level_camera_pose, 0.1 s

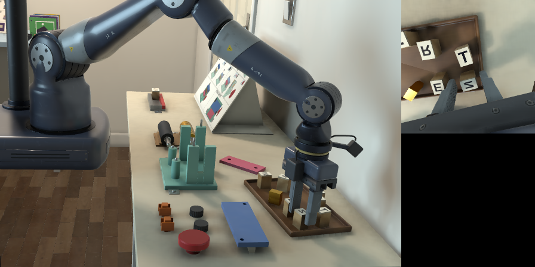R 232 453 910, 0 100 0, 42 0 -91, 43. Base. Camera 490, 2 32 95, 100 -7 0
R558613477500600500542500409043 B500500500

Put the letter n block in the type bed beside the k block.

R558614477500600500542500409043
